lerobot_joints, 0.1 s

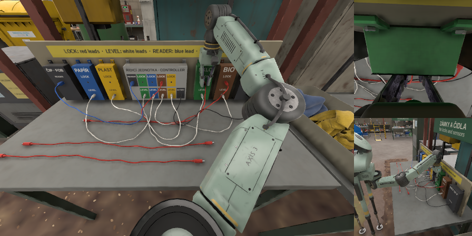R joints 48 112 -72 63 101 -112 19, 799 -140 148, 6 0 -100, 3 -100 0, 20. Torso joints 522. Base. Head 0 42. Camera 240 0 409, 74 0 -67, 0 -100 0
{"j1.pos": 48.2, "j2.pos": 111.8, "j3.pos": -72.0, "j4.pos": 63.0, "j5.pos": 101.4, "j6.pos": -111.9, "j7.pos": 18.6, "grip.pos": 17, "t1.pos": 522.3, "forward.pos": 0.0, "left.pos": 0.0, "turn_left.pos": 0.0, "pan.pos": 0.1, "tilt.pos": 42.0}

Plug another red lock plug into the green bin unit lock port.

{"j1.pos": 48.5, "j2.pos": 111.7, "j3.pos": -71.9, "j4.pos": 63.6, "j5.pos": 101.4, "j6.pos": -111.7, "j7.pos": 18.9, "grip.pos": 18, "t1.pos": 522.2, "forward.pos": -0.1, "left.pos": 0.0, "turn_left.pos": 0.0, "pan.pos": 0.1, "tilt.pos": 41.9}
